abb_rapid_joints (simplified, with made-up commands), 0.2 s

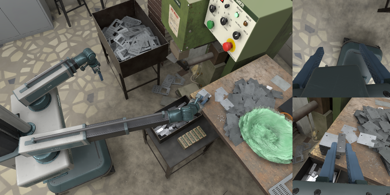R joints 10 188 199 45 -46 124, 1010 -220 891, 77 38 -51, 44 -90 0, 19. L joints 20 9 9 0 -90 0, 445 313 775, 0 0 -100, 34 -94 0, 80. Torso joints 524. Camera 494 -677 2008, 15 47 -87, 93 -37 -5
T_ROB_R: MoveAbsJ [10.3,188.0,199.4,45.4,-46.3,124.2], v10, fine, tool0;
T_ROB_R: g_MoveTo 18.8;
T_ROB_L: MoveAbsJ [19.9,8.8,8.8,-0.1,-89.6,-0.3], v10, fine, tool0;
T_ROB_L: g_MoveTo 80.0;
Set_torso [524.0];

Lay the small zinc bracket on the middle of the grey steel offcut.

T_ROB_R: MoveAbsJ [6.8,167.3,178.5,39.6,-41.7,131.8], v500, fine, tool0;
T_ROB_R: g_MoveTo 0.0;
